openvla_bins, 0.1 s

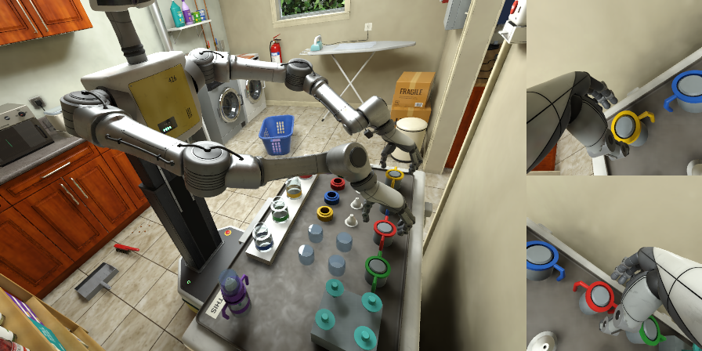R 342 129 677, 14 79 60, 88 17 -43, 71, tips 12 8 134, 25 95 136, 6 96 135, -11 96 131. L 485 -29 861, 14 79 59, -87 -18 46, 71, tips 12 -8 134, 25 -95 135, 6 -96 135, -11 -96 131. Base. Camera 658, -16 -79 -60

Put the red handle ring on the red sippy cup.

130 128 128 128 129 129 177 128 128 128 128 128 128 128 128 128 128 128 128 128 128 128 128 128 128 176 128 128 128 128 128 128 128 128 128 128 128 128 128 128 128
